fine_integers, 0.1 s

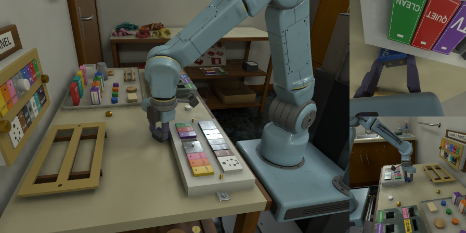R 496 55 25, 0 0 -100, -50 87 0, 47. Camera 576 600 388, -17 -86 -48, -98 19 2
49577,5505,2505,-8105,30342,7,4658

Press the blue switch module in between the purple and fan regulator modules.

49576,5507,1805,-8090,30341,12,4657
